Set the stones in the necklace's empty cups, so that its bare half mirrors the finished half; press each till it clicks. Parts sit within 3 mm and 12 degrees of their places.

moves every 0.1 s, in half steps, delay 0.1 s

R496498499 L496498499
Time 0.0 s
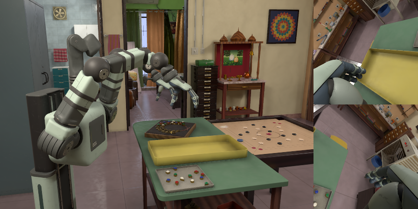C513 R526562520500600500598500479081t513490603i518589604m503590605r489590602e446522489 L509576608499600500402499521081t513510603i518411604m503411605r489410602e454517564

B498495505
B493483518
B488468534
R489496488 B484457546
B483453550
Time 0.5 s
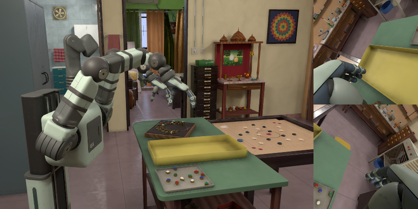C513 R520562521499600499599500488081t513490603i518589604m503590605r489590602e442522482 L496577607499600500401499512081t513510603i518411604m503411605r489410602e443517557

B484457545
L505504504 B489469533
B495485516
hold
hold
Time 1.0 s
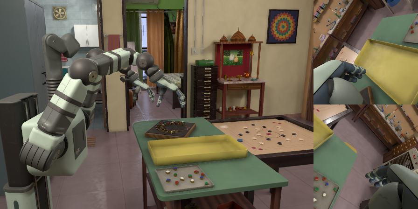C513 R512561518500600500600500498081t513490603i518589604m503590605r489590602e440523474 L480576602499600501400499502081t513510603i518411604m503411605r489410602e434517549

hold
hold
hold
hold
hold
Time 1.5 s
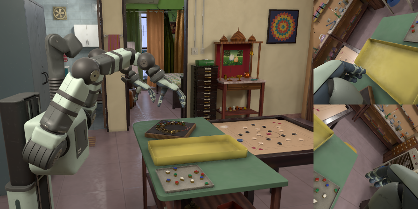C513 R512561519500600500600500497081t513490603i518589604m503590605r489590602e440522474 L480576603499600500400499502081t513510603i518411604m503411605r489410602e434517550

hold
hold
hold
Lm500503500
Li498500500m500520498r500513501
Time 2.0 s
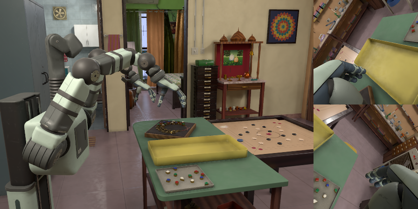C513 R513562520500600500600500498081t513490603i518589604m503590605r489590602e440522474 L480576603499600500400499502081t513510603i518411604m503411605r489410602e434517550

Li496500500m501543483r500537494
Li495500500m502548463r502553471
Lm501532462r502543456
Lm501513475
hold
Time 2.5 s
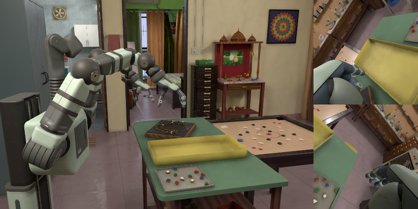C513 R513562520500600500600500498081t513490603i518589604m503590605r489590602e440522474 L480576603499600500400499502060t513510603i513413604m505462567r491466564e434517550

Lm500501495
Lr500500496
Le486494504
Le467488506
Le457486509
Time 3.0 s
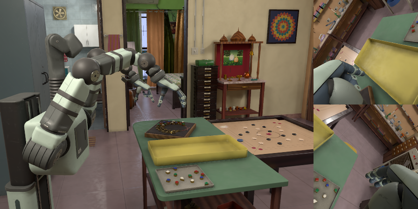C513 R513562520499600500600501498081t513490603i518589604m503590605r489590602e440522474 L480577603499600500400499502060t513511603i513413604m505463562r491467556e430515550

Lt500499500i500501500r500500499e456486511
R497500491 L499502496t500496501i500504501
R497504482 L503512490500502500500t500493501i500507501
R497508463 L509526478500504500500t500491501i500508500
R495514446 L513540466501508498500t500489500i500507499
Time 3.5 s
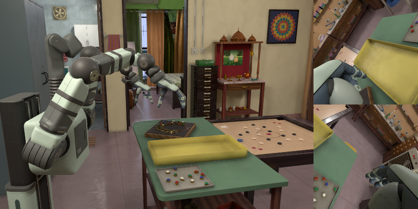C513 R512563516500600499600500498081t513490603i518589604m503590605r489590602e440521470 L481580601499600500400499504049t513504604i513422607m505463562r491467556e426514551

R493516430 L518554451501510498500t500489500
R493518424 L525564435500512500500t500488500i500505499
R493518424 L532568422500512500500t500488500i500507500
R493520424 L539568414501512498500t500489500i500510500e514512471
R493520424 L541562406501512498500t500490500i500511500e490502484
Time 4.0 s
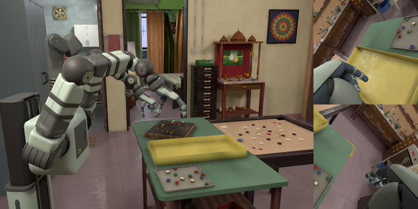C513 R512568497500600500600500498081t513490603i518589604m503590605r489590602e440520450 L489597584499600500401499515027t513487604i513432606m505463562r491467555e433518543

R491518424 L540554402498512499500t500492500i500510500e489500490
R491518424 L542548398498512499500t500498500i500505500e499502491
R493520424 L545544395500512500500t500498500i500504500e503500499
R494520427 L545538393501512498500i500503499e506498508
R493518426 L545534393499514497500t500491498i501511497m500500499r500499499e513500517
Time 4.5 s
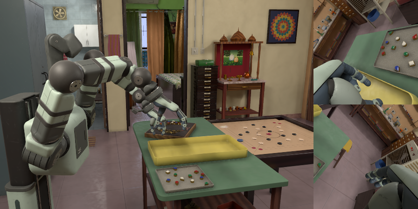C513 R510573476500600500600500498081t513490603i518589604m503590605r489590602e437523431 L501610557499600501403499526016t513481605i513442605m505464562r491467555e431517542

R493518426500500500500 L540528402498514499500t500499500i500501500m501500500r500499500e524504518
R493518426 L534520414498512499500t500496500i500502500e529506516
R493518426 L526514433500512500500t500503501i499495501m500500501r500500501e527506515
R493518426 L519510449501510498500t500501500e524506516
R493518426 L512504468501506498500e518504516
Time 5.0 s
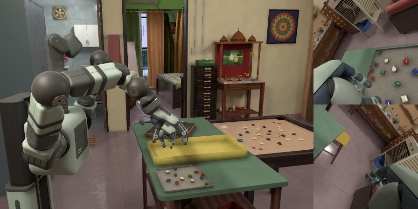C513 R509578458500600500600500498081t513490603i518589604m503590605r489590602e433527418 L510615537499600501407499536011t513478604i513444605m506464562r491466556e436518546

R492518428500500500500 L506502483e512504514
R492518428 L502500494498502499500e508502509
R494518427 Le505502504
R494518427
R494518429 L497500501
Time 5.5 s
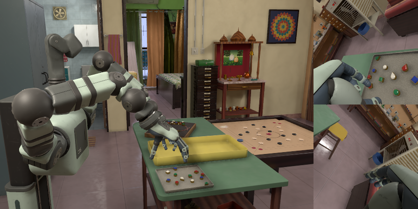C513 R508583438500600500600500498081t513490603i518589604m503590605r489590602e427536405 L512616533500600500407500538013t513479604i513442605m505464563r491466556e439519549

R494518429
R494518429e485540463
R493516437
R496514448
R496508467
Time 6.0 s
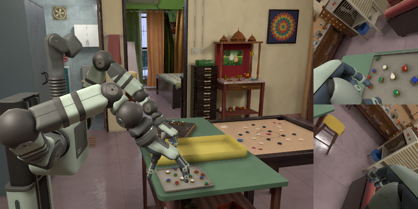C513 R507589419500600500600500498081t513490603i518589604m503590605r489590602e422546395 L512616533500600500407500538013t513479604i513442605m505464563r491466556e439519548

R497502482
R497498495
hold
R497498501
hold
hold
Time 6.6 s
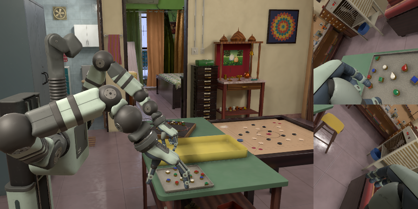C513 R507589415500600500600500498081t513490603i518589604m503590605r489590602e421548393 L512616533500600500407500538013t513479604i513442605m505464563r491466556e439519549

hold
R497498503
R496496505 L496498505
hold
hold
R497498503
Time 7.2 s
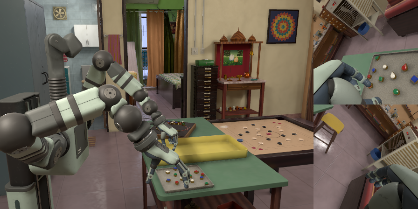C513 R506589415500600500600500498081t513490603i518589604m503590605r489590602e421548393 L511616533500600500407500538013t513479604i513442605m505464563r491466556e439519549

hold
L500502500
L502512501
L505526497
L511542497
L516554495
L518560495e554534501
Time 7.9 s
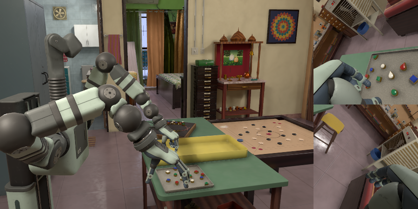C513 R506589415500600500600500498081t513490603i518589604m503590605r489590602e421548393 L513623532500600500407500538013t513479604i513442605m505464563r491466556e446523547

L516558495e552534515
L512548495e544530512
L509534497e531524502
L504518499
L500508500500500500500
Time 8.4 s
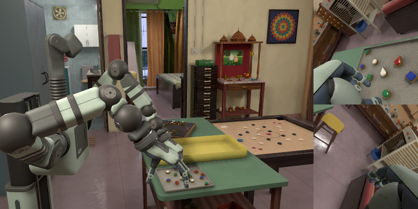C513 R506589415500600500600500498081t513490603i518589604m503590605r489590602e420548393 L517635531500600500407500538013t513479604i513442605m505464563r491466556e455529549

hold
L497500501
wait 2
L497500501
L498504499
L498508499
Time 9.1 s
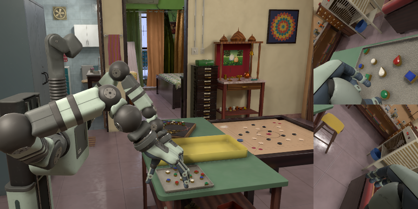C513 R506589415500600500600500498081t513490603i518589604m503590605r489590602e420548393 L518636531500600500407500538013t513479604i513442605m505464563r491466556e456530549

L500510500
L500510500
L497510501
L497510501
L497512501
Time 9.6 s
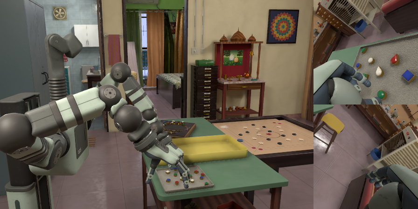C513 R506589415500600500600500498081t513490603i518589604m503590605r489590602e420548393 L518640530500600500408500538013t513479604i513442605m505464563r491466556e458532548

L499510502
L499510502
L497510501
L497510501
L497508501
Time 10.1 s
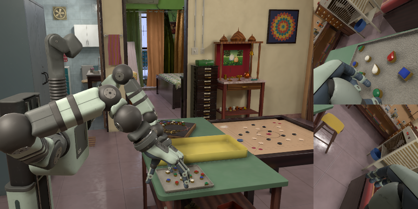C513 R506589415500600500600500498081t513490603i518589604m503590605r489590602e420548393 L518643530500600500408500538013t513479604i513442605m505464563r491466556e460534548

L499506504
L499506504
L499506502
L497506501
L497506501
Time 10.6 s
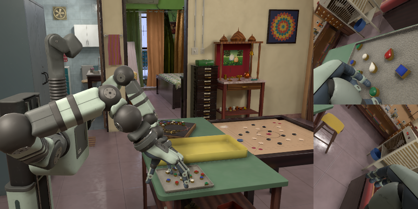C513 R506589415500600500600500498081t513490603i518589604m503590605r489590602e420548393 L518645530500600500408500538013t513479604i513442605m505464563r491466556e462535548

L497506501
L497498501
hold
hold
L499500502
